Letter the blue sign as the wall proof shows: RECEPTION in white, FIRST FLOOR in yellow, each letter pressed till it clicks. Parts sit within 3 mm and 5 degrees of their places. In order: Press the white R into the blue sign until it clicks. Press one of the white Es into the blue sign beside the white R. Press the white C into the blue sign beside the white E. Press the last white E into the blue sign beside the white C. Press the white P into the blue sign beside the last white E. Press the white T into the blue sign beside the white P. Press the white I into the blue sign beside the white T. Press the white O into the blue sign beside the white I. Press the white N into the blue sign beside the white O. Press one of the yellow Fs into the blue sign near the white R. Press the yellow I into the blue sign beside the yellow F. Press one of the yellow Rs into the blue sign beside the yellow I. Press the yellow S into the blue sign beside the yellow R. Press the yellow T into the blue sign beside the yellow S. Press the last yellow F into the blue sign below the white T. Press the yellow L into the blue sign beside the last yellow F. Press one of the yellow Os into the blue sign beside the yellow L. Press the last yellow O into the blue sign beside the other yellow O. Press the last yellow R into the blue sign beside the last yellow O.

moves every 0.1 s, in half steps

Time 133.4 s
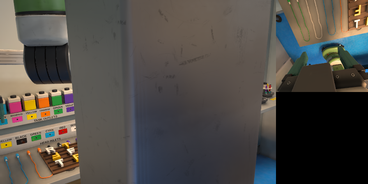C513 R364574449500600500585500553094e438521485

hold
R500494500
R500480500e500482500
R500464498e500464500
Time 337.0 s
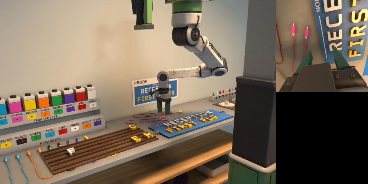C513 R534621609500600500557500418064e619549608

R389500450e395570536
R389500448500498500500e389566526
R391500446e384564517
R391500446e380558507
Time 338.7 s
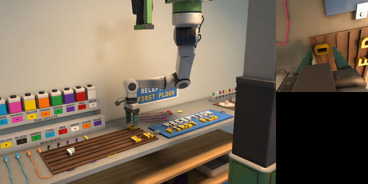C513 R488630587500600500558500418064e565569618

R502522500
R502524500
R500520500
R500512500
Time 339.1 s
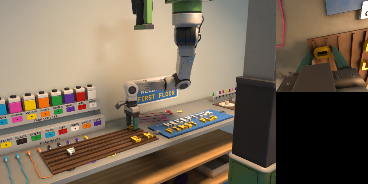C513 R488634587500600500558500418064e565570617

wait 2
R500500500500500500460
R500500500500500500460
R500500500500500500460
hold
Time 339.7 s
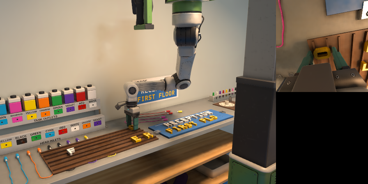C513 R488634587500600500558500418055e566570617

R500500500500500500460
R500500500500500500490
R500496500500500500490
R500486498500500500490e502502498
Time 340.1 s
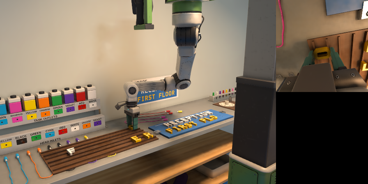C513 R488634587500600500558500418049e566570617

R500472498e502500502
R500456500e498492508
R500446502e496488512
R500450500e494488514
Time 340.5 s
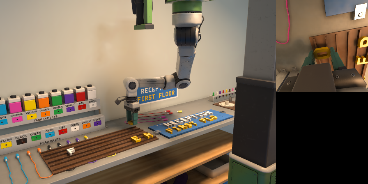C513 R488626587500600500558500418049e565568618

R500464498e490482520
R500480498e492486516
Re498494508
hold
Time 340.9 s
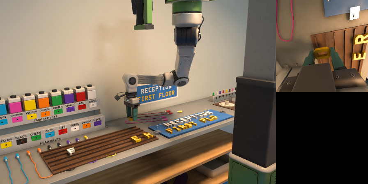C513 R488621587500600500558500418049e564566621

R500500500
B500499500
B501491501
B502478502
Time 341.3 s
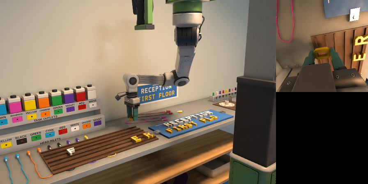C513 R490621589501600500558500419049e565566622

B503467503
B503466503
B502475502
B501489501
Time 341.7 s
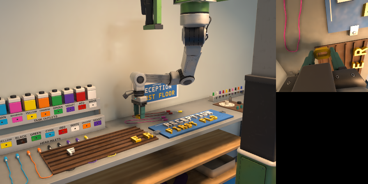C513 R499621596500600500558500419049e574566630

hold
hold
hold
hold
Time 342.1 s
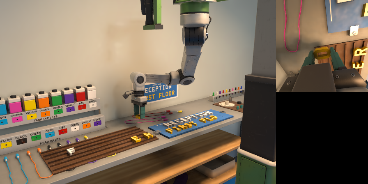C513 R499621596500600500559500419049e574566630

R500500500
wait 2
R516498508
R534498515
R559500529
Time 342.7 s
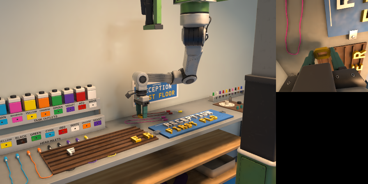C513 R503621598500600500559500419049e578564631

R579500538e592472506
R597498548e612462502
R607498552e622450497
R611500554e624440491
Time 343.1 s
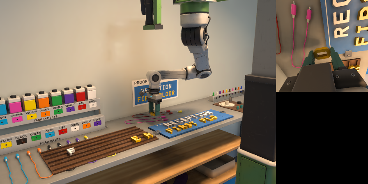C513 R525621609500600500559500419049e601556632

R611500554500502500500e620434481
R613500553e613430471
R613500551e607428462
R617498543e601428452
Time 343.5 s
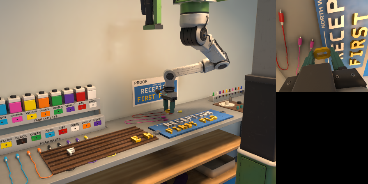C513 R550621620500600500558500418049e627541626

R619498533500502498500e595428444
R621500525e587430436
R622500519e580426430
R624500517e568428428
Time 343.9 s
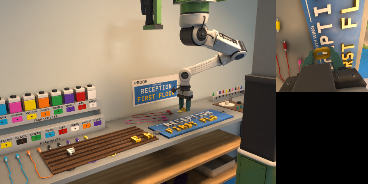C513 R576621626500600500557500418049e646525612

R622498515e558430429
R622500515
R622500515500502500500
R622498517e530456431
